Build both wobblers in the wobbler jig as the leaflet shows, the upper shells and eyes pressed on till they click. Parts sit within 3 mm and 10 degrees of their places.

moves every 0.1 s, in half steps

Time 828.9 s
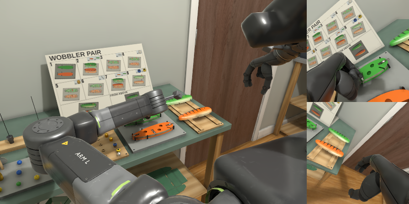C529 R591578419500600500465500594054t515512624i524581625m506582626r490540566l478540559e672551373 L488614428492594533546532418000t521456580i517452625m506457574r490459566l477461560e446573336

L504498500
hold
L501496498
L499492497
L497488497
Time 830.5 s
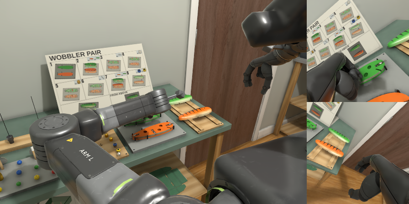C529 R591578419500600500465500594054t515512624i524581625m506582626r490540566l478540559e672551373 L490615429492594532547532418000t521456580i517452625m506457574r490459566l477461560e448572338

L494498495
hold
L495496496
hold
hold
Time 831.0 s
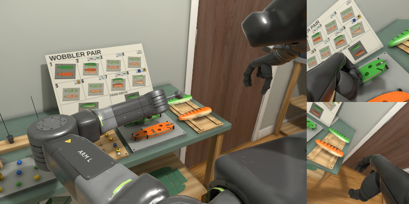C529 R591578419500600500465500594054t515512624i524581625m506582626r490540566l478540559e672551373 L489615429492594532547532418000t521456580i517452625m506457574r490459566l477461560e448572337

L501496498
L503494499
L499490497
L493488492
L487492490
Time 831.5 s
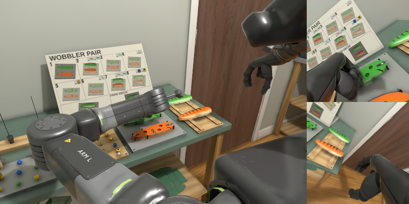C529 R591578419500600500465500594054t515512624i524581625m506582626r490540566l478540559e672551373 L489613428492594532547532418000t521456580i517452625m506457574r490459566l477461560e447572336

L487498490
L493504492
L498504495
hold
L501500498
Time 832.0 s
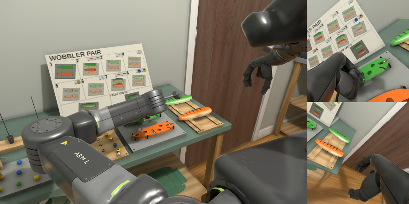C529 R591578419500600500465500594054t515512624i524581625m506582626r490540566l478540559e672551373 L487614427492594532547532418000t521456580i517452625m506457574r490459566l477461560e446572335

L500500500
L502500501
hold
L504498500
L504498502
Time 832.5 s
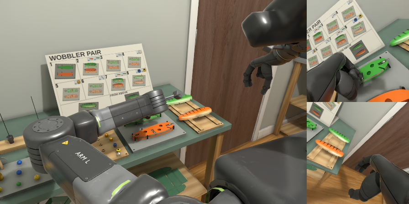C529 R591578419500600500465500594054t515512624i524581625m506582626r490540566l478540559e672551373 L488614428492594532547532418000t521456580i517452625m506457574r490459566l477461560e447573336

L504498502
L504498500
L503498499
L500496500
L498494499
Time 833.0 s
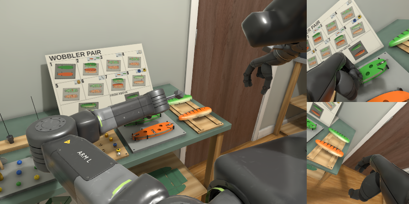C529 R591578419500600500465500594054t515512624i524581625m506582626r490540566l478540559e672551373 L489614428492594532547532418000t521456580i517452625m506457574r490459566l477461560e447573337

L497490497
L495486496
hold
L499494497
hold
hold
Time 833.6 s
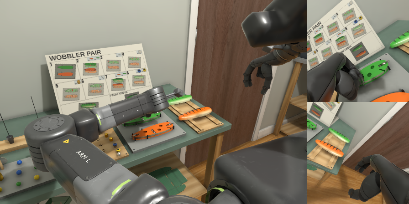C529 R591578419500600500465500594054t515512624i524581625m506582626r490540566l478540559e672551373 L488612428492594532547532418000t521456580i517452625m506457574r490459566l477461560e447572336

L505502504
L508506510
L507510508
L501510503
L497506497
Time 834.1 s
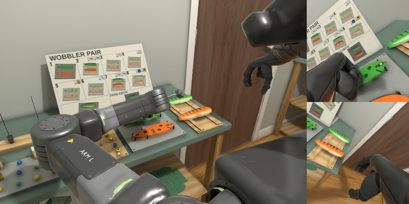C529 R591578419500600500465500594054t515512624i524581625m506582626r490540566l478540559e672551373 L490614430492594532547532418000t521456580i517452625m506457574r490459566l477461560e449573338

L495500496
L494496495
L494496495
L495498496
L495498496
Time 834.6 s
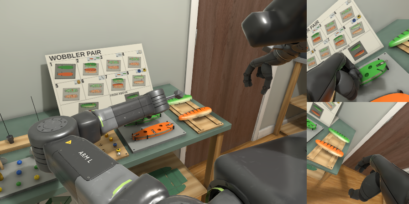C529 R591578419500600500465500594054t515512624i524581625m506582626r490540566l478540559e672551373 L489615430492594532547532418000t521456580i517452625m506457574r490459566l477461560e448573337

hold
hold
L501496498
L503494499e503490503
L499488497
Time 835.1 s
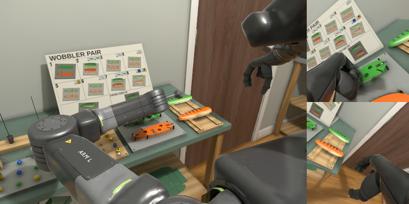C529 R591578419500600500465500594054t515512624i524581625m506582626r490540566l478540559e672551373 L489614430492594532547532418000t521456580i517452625m506457574r490459566l477461560e448573337

L493488492
L487492490
L487498490
L494502493
L498504495
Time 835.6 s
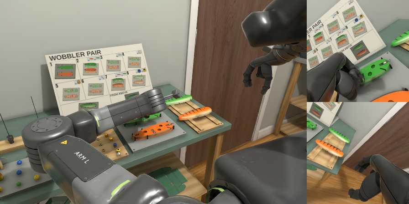C529 R591578419500600500465500594054t515512624i524581625m506582626r490540566l478540559e672551373 L487614428492594532547532418000t521456580i517452625m506457574r490459566l477461560e446572335

L499504497
hold
L501500498
L503498499
L504498500
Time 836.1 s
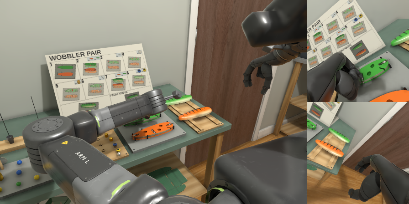C529 R591578419500600500465500594054t515512624i524581625m506582626r490540566l478540559e672551373 L487614428492594532547532418000t521456580i517452625m506457574r490459566l477461560e446572335

L504498500
hold
L503500499
L504498500
L504498500
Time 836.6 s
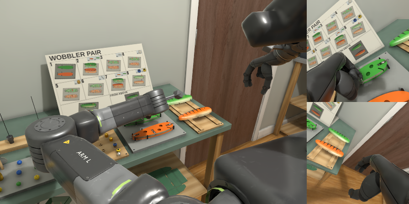C529 R591578419500600500465500594054t515512624i524581625m506582626r490540566l478540559e672551373 L488614428492594532547532418000t521456580i517452625m506457574r490459566l477461560e447573336

L503496499
L501494498
L497490497
L495486496
hold
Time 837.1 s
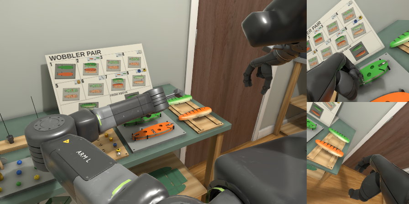C529 R591578419500600500465500594054t515512624i524581625m506582626r490540566l478540559e672551373 L488613428492594532547532418000t521456580i517452625m506457574r490459566l477461560e447572336

hold
hold
L505502503
L512504508500502500500
L510508507
L501508503
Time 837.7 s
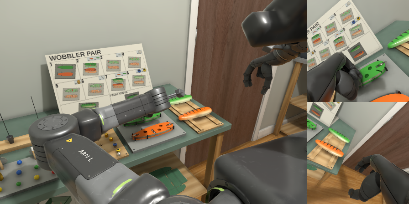C529 R591578419500600500465500594054t515512624i524581625m506582626r490540566l478540559e672551373 L490614430492594532546532417000t521456580i517452625m506457574r490459566l477461560e448573338

L497506497
L495502496
L495498496
L494498495
hold
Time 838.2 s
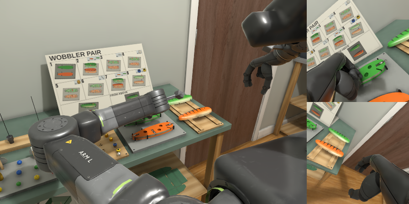C529 R591578419500600500465500594054t515512624i524581625m506582626r490540566l478540559e672551373 L489615429492594532546532417000t521456580i517452625m506457574r490459566l477461560e448573337

L495498496
hold
hold
L501496498
L503492499
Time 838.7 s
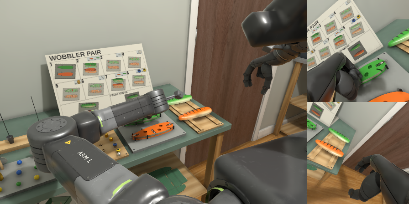C529 R591578419500600500465500594054t515512624i524581625m506582626r490540566l478540559e672551373 L489615429492594532546532417000t521456580i517452625m506457574r490459566l477461560e448573337

L499488497
L493488492
L487492490
L489498490e493494492
L494502493
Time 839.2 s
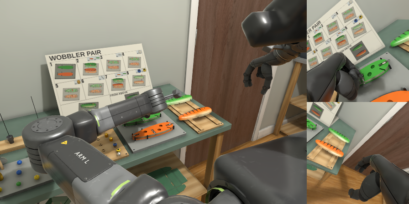C529 R591578419500600500465500594054t515512624i524581625m506582626r490540566l478540559e672551373 L487613428492594532546532417000t521456580i517452625m506457574r490459566l477461560e446572335

L498504495
hold
L499502497
hold
L502500501
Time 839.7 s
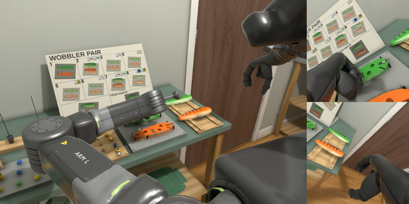C529 R591578419500600500465500594054t515512624i524581625m506582626r490540566l478540559e672551373 L487614428492594532546532417000t521456580i517452625m506457574r490459566l477461560e446572335

L504498500
L504498500
L503498499
L503498499
L504498500
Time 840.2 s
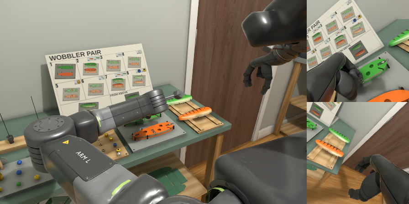C529 R591578419500600500465500594054t515512624i524581625m506582626r490540566l478540559e672551373 L488614428492594532546532417000t521456580i517452625m506457574r490459566l477461560e447572336

L504498500
L503496499
L499494497
L497490497
L495486496
